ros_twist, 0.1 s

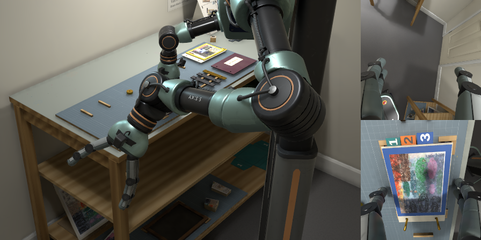R 271 -395 35, 0 -1 -100, -78 63 -1, 126, tips 0 -74 145, 12 72 147, -12 72 146. L 379 409 282, 55 31 -77, 80 -44 40, 126, tips 0 75 145, 12 -74 147, -12 -74 147. Base. Camera 186 1311 1008, 2 -85 -53, -100 -3 1

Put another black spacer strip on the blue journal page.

right_twist: {linear: {x: 0.003, y: 0.001, z: 0.067}, angular: {x: 0.00, y: 0.00, z: 0.00}}
right_gripper: {position: 0.126}
right_thumb: {thumb_x: 0.000, thumb_y: 0.000, thumb_z: 0.000}
right_index: {index_x: 0.000, index_y: 0.000, index_z: 0.000}
right_middle: {middle_x: 0.000, middle_y: 0.000, middle_z: 0.000}
left_twist: {linear: {x: 0.000, y: 0.000, z: 0.000}, angular: {x: 0.00, y: 0.00, z: 0.00}}
left_gripper: {position: 0.126}
left_thumb: {thumb_x: 0.000, thumb_y: 0.000, thumb_z: 0.000}
left_index: {index_x: 0.000, index_y: 0.000, index_z: 0.000}
left_middle: {middle_x: 0.000, middle_y: 0.000, middle_z: 0.000}
cmd_vel: {linear: {x: 0.000, y: 0.000}, angular: {z: 0.00}}
